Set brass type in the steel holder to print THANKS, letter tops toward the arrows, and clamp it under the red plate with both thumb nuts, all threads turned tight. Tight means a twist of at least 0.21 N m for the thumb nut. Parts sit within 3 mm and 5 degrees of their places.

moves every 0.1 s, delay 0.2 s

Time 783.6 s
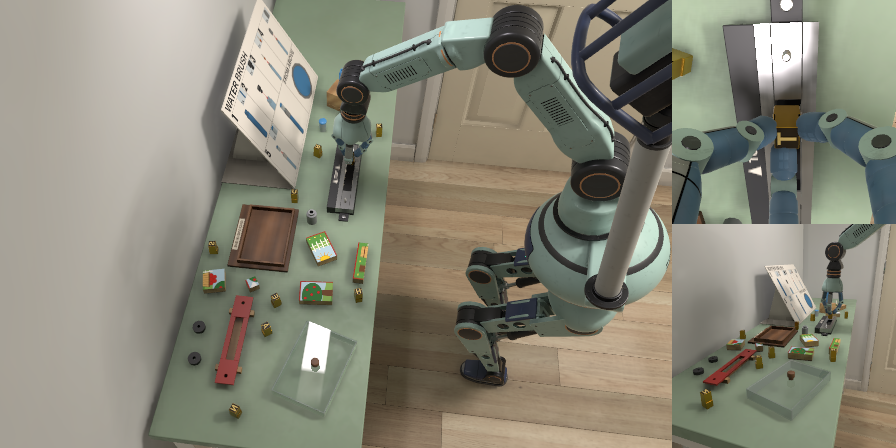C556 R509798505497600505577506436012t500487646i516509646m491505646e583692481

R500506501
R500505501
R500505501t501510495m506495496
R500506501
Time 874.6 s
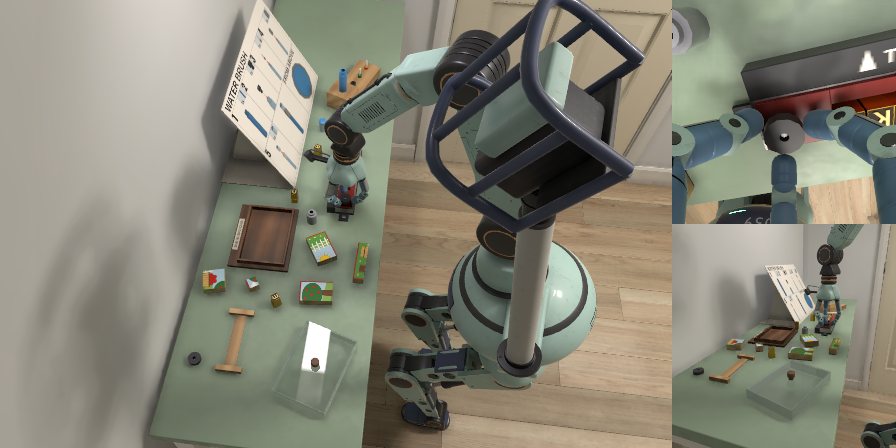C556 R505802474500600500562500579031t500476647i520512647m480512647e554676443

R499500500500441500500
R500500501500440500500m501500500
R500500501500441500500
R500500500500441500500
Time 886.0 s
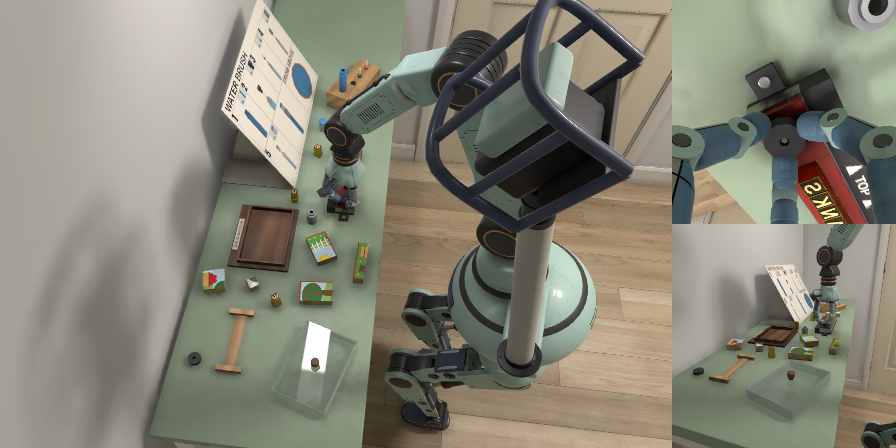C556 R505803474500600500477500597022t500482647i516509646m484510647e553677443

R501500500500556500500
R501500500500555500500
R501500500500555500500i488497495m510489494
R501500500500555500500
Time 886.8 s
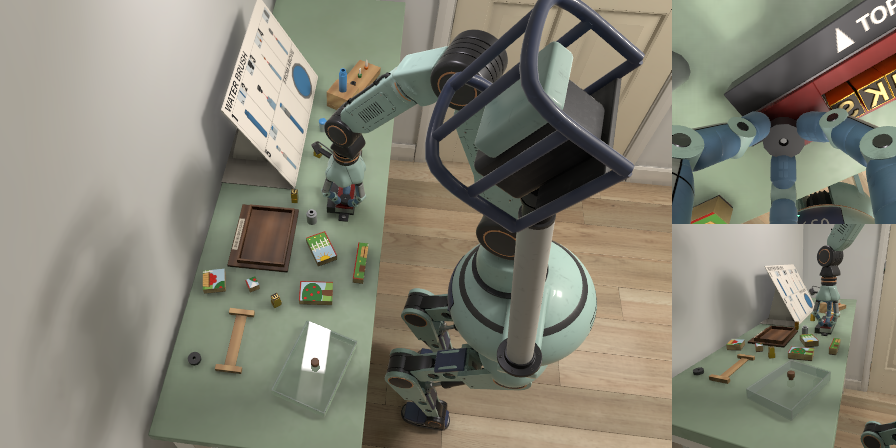C556 R505803475499600499599501512022t500481647i516509646m483509647e553676443

R500500499501532500500
R500500499501511500500
hold
hold
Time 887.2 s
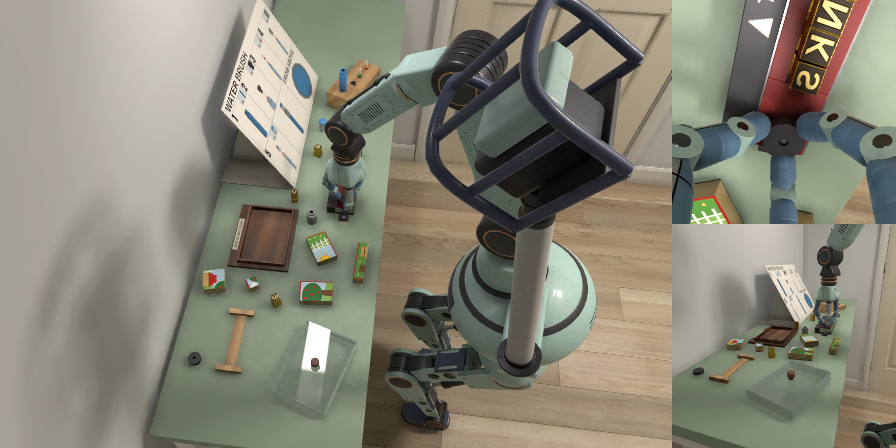C556 R505803475500600500593501463022t500481647i516509646m483509647e553676443

R500500499499498500500t500507497i491498496m508493495
R500499499499494500500t500502499i497499499m503497499
R500498499500474500500t500499500i501500500m499501500
R500496499501453500500t500497500i503501500m497502500
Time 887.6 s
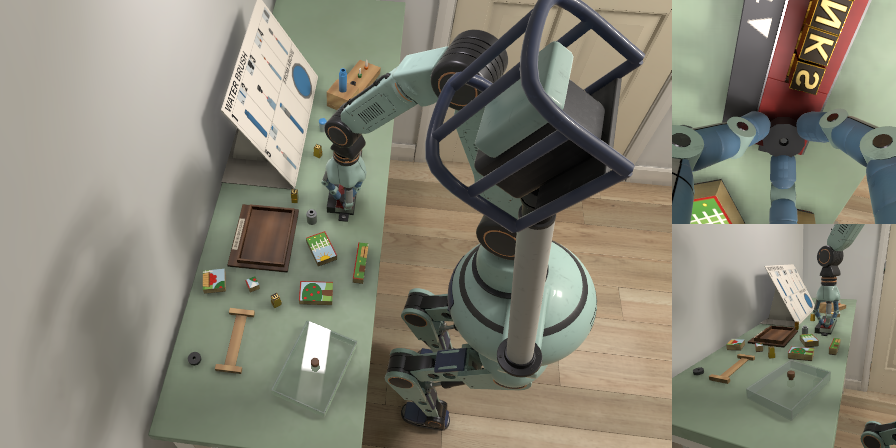C556 R505803475500600500594500466023t500480647i516509646m483509647e553676443

R500497500500444500500t500497500i503501500m497503500
R500499500500443500500t500497500m498502500
R500500500500443500500
R500500500500442500500
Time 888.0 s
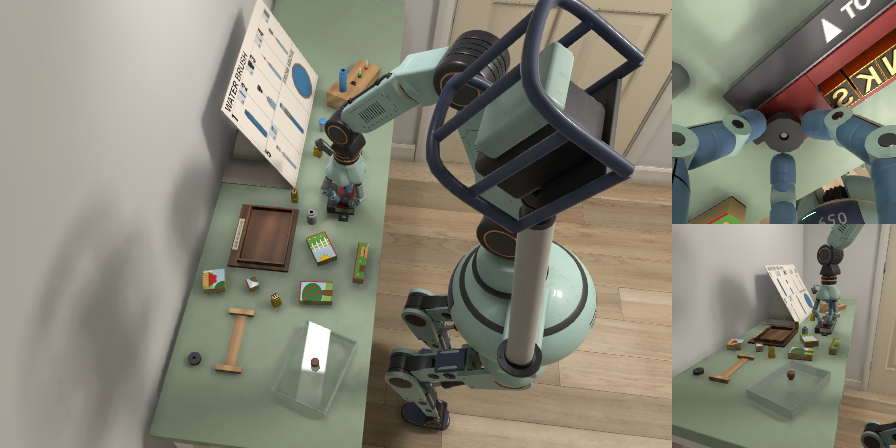C556 R505802475500600500591500541030t500477647i519511647m480511647e554676443

R500500500500443500500i501501500
R500500500500443500500
R500500500500442500500
R500500501500443500500
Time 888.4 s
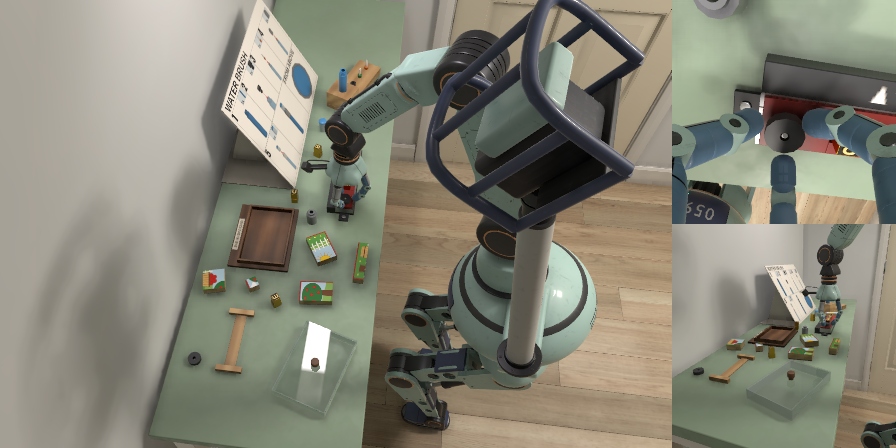C556 R505802474500600500528500596031t500476647i520512647m479511647e554676443

R500500501500442500500
R499500500500442500500
R499500500500442500500
R500500500500443500500
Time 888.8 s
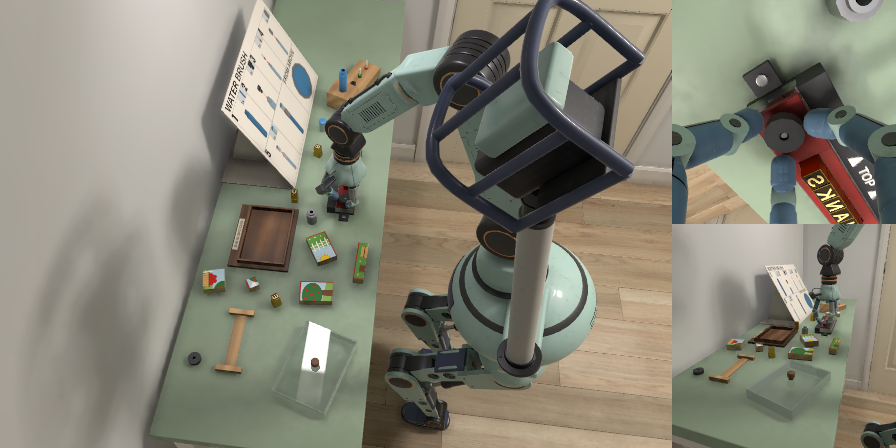C556 R505802475499600500445500583031t500476647i520512647m479511647e554676443

R500500500500443499500
R500500500500443499500
R500500500500442500500
R500500500500443500500
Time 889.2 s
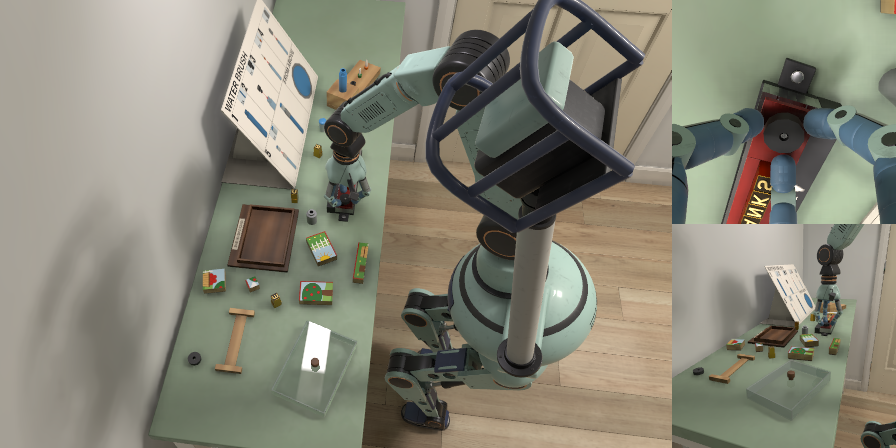C556 R505802475500600500401500512031t500476647i520512647m479511647e554676443

R500500500500443500500
R500500500500443499500
R500500500500443499500
R500500499500443500500
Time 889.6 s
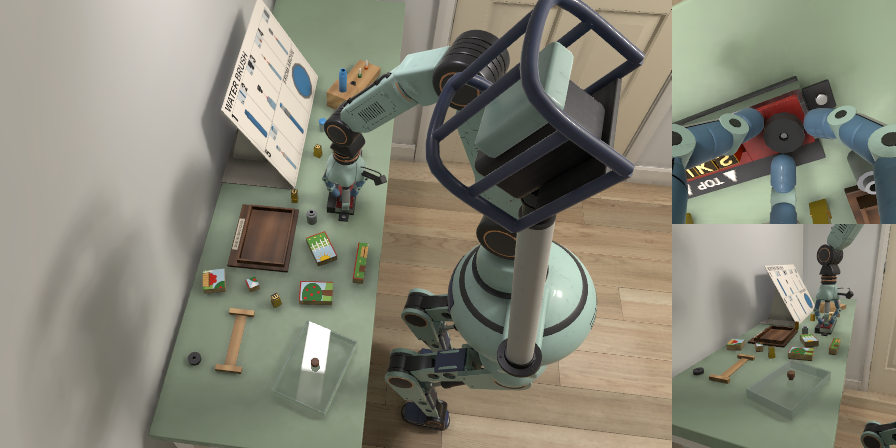C556 R505802475500600500426500432031t500476647i520512647m479511647e554676443

R500502500500443500500
R500504500500447500500
R500504500500467500500
R500501500500488500500
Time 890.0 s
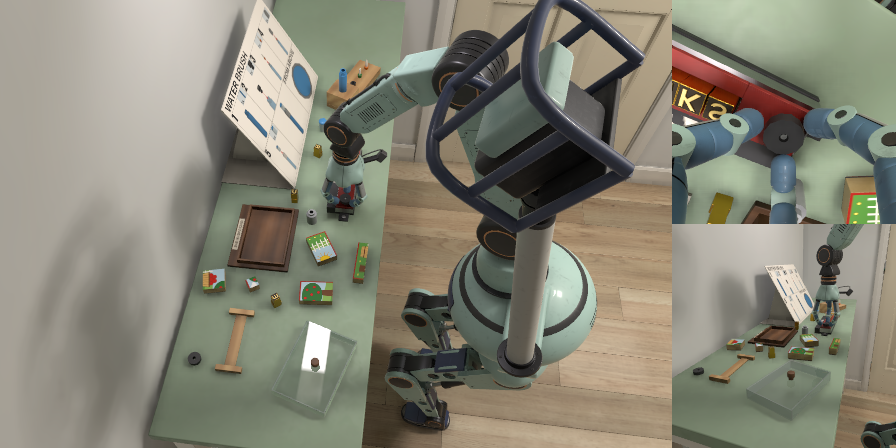C556 R505803475500600500501500400031t500476647i520512647m479511647e553677443

R501500500
hold
R500500500t500506500i495497500m505498500
R500500500500501500500
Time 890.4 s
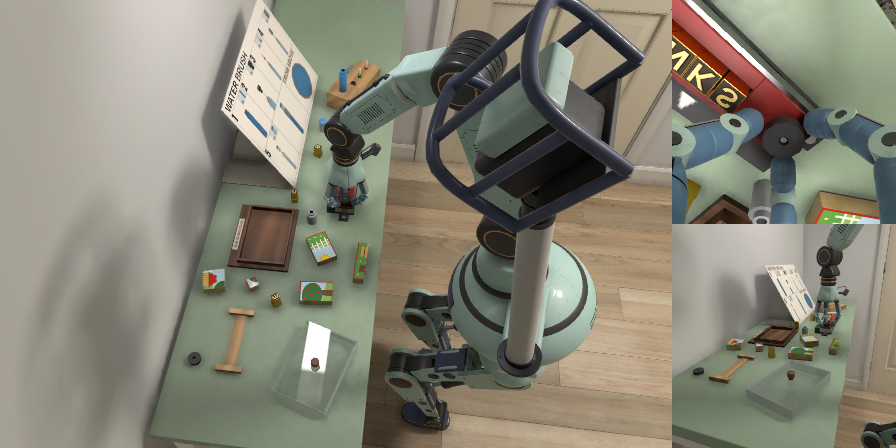C556 R505803475500600500512500401031t500476647i520512647m479511647e553677443

R500500500500502500500t500506500m506497500
R500500500500502500500t500502499i498499499m502499499
R500501500500506500500t500509496i489493494m512493494
R500501500500525500500t500517491i479488487m521488487
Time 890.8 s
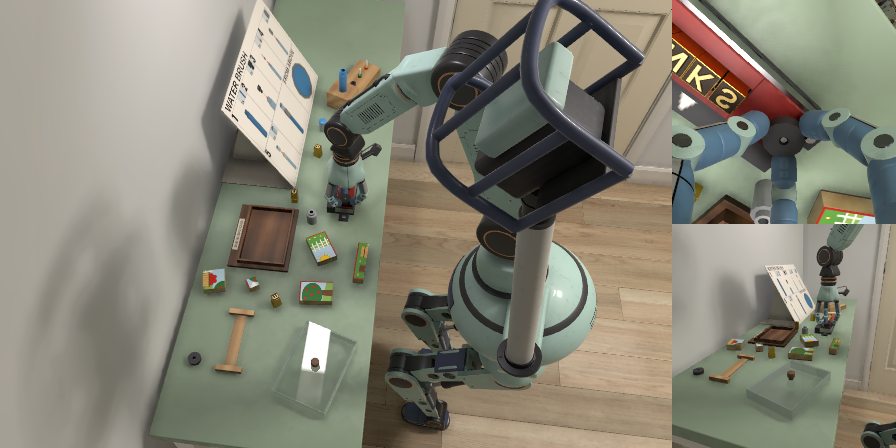C556 R505803475500600500510500400024t500480648i517510647m483510648e553676443

R500500500500546500500t500522488i473485482m527484482
R500500500500555500500m525484482
R500500500500557500500m524483483
R500499500500557500500
